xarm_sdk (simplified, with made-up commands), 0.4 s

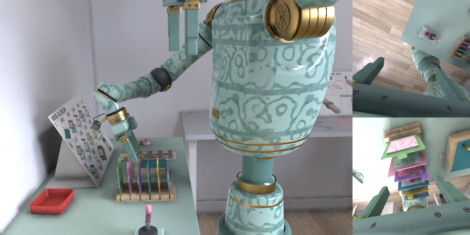R 378 -121 932, -38 8 -92, -20 -98 0, 97. L 333 318 1292, 0 0 -100, 0 -100 0, 110. Base. Camera 495 935 1321, -23 -94 -25, -97 24 -1
right.set_servo_cartesian([377.7, -120.6, 932.0, 179.9, 22.7, -11.7])
right.set_gripper_position(750)
left.set_servo_cartesian([332.7, 318.2, 1291.6, 180.0, 0.1, 0.1])
left.set_gripper_position(850)
base.move(0.0, 0.0, 0.0)

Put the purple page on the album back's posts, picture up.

right.set_servo_cartesian([373.7, -120.4, 893.0, 179.9, 22.7, -11.7])
right.set_gripper_position(711)
left.set_servo_cartesian([332.7, 318.1, 1291.5, 180.0, 0.1, 0.1])
base.move(0.0, -0.1, 0.0)
